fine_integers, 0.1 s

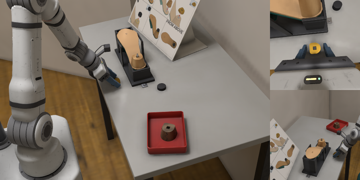R 400 298 17, 57 -2 -82, -3 -100 0, 58. Camera 196 -874 957, 18 74 -65, 95 -30 -9
40009,29768,1722,29851,-464,9413,5841

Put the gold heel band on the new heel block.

40038,29781,1688,29849,-460,9411,1841
